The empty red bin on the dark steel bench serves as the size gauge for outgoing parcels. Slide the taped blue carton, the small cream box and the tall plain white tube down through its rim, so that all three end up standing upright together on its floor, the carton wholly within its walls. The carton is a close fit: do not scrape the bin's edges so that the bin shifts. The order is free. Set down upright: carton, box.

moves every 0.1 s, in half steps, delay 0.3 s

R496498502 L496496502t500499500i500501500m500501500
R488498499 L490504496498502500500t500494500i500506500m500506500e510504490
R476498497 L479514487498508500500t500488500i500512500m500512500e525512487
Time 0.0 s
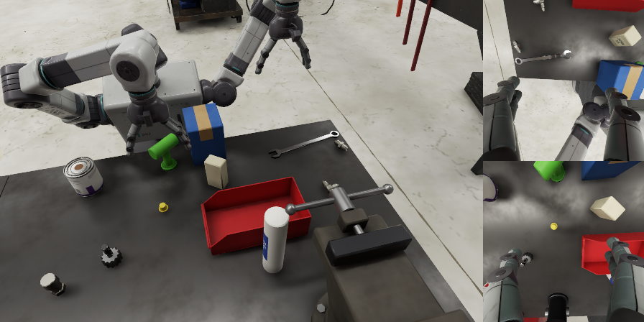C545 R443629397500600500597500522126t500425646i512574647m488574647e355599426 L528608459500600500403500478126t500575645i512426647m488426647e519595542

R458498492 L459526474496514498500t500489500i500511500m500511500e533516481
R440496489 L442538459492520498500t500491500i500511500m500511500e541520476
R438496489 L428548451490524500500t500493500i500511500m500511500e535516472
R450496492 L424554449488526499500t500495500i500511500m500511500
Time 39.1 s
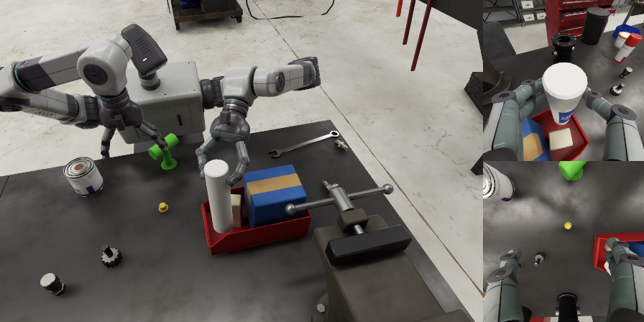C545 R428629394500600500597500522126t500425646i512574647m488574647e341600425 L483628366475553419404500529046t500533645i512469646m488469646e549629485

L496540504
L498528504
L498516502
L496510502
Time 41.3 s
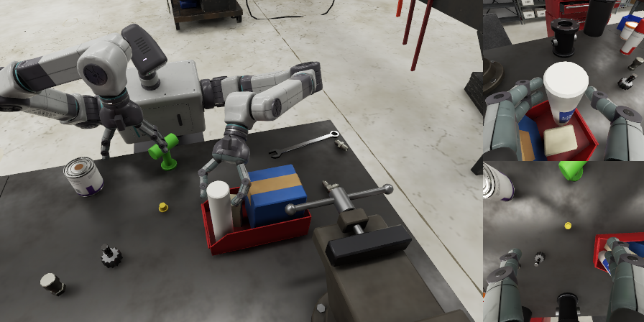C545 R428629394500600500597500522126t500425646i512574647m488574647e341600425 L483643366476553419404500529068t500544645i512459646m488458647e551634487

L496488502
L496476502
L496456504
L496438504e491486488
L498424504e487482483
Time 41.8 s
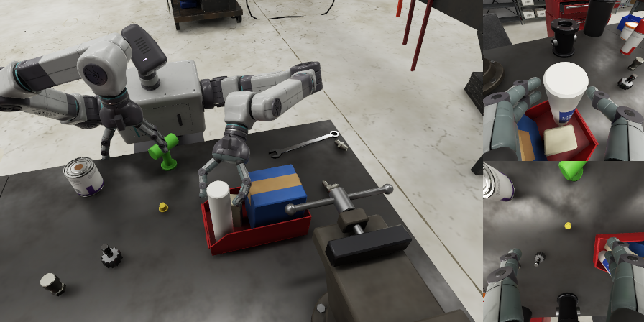C545 R428629393500600500597500522126t500425646i512574647m488574647e341600425 L483642366476553419404500529070t500544645i512458646m488457647e551633487

L502424506e487482485
L509420514
L517424523
L519434527
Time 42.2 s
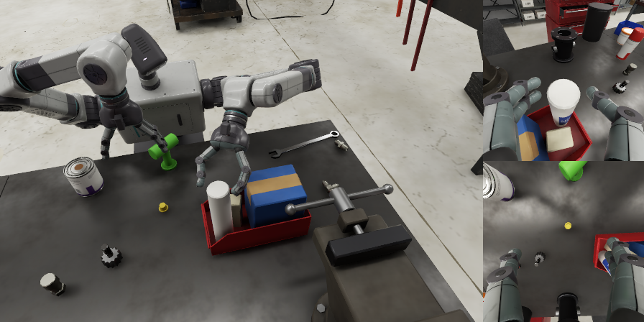C545 R428629394500600500597500522126t500425646i512574647m488574647e341600425 L483629366476553419404500529070t500544645i512458646m488457647e549629485

L515452523
L507474514
L502486506
hold
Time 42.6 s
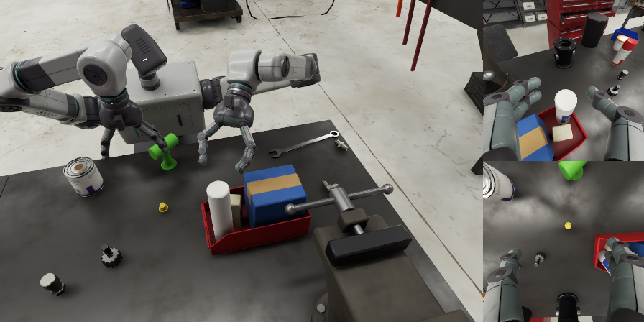C545 R428629394500600500597500522126t500425646i512574647m488574647e341600425 L487614370476553419404500529070t500544645i512458646m488457647e548626488

hold
hold
hold
hold
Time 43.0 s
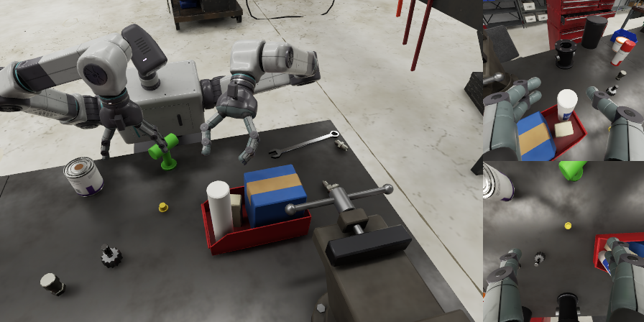C545 R428629393500600500597500522126t500425646i512574647m488574647e341600425 L488612371476553419404500529070t500544645i512458646m488457647e548625488

L498498502
hold
hold
hold
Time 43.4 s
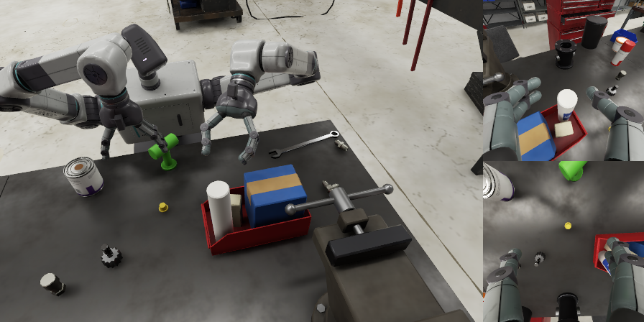C545 R428629394500600500597500522126t500425646i512574647m488574647e341600425 L488612371476553419404500529070t500544645i512458646m488457647e548625488

hold
hold
hold
